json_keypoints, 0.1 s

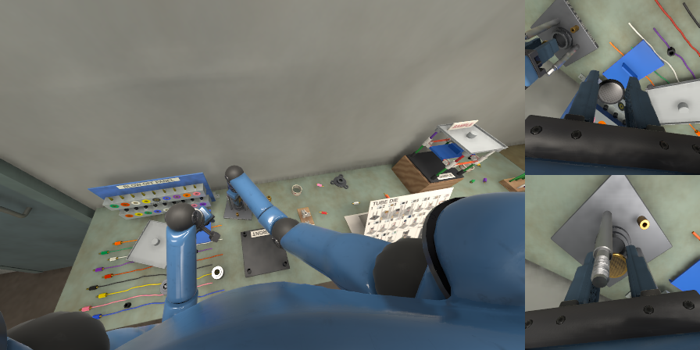R 549 24 97, 1 2 -100, -71 70 0, 35. L 389 153 242, 28 -6 -96, -52 83 -20, 34. Base. Camera 102 -14 902, 58 -11 -81, -19 -98 0
{"right": {"points": [547.7, 22.6, 216.7, 568.2, 5.4, 96.6, 529.3, 43.6, 96.9]}, "left": {"points": [356.1, 159.6, 357.3, 375.4, 175.3, 236.8, 403.5, 130.2, 247.7]}, "base": [0.0, 0.0, 0.000]}

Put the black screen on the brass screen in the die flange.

{"right": {"points": [547.3, 22.4, 185.4, 564.5, 9.2, 65.3, 533.3, 39.8, 65.5]}, "left": {"points": [356.0, 159.6, 357.3, 378.2, 170.9, 237.9, 400.7, 134.8, 246.5]}}
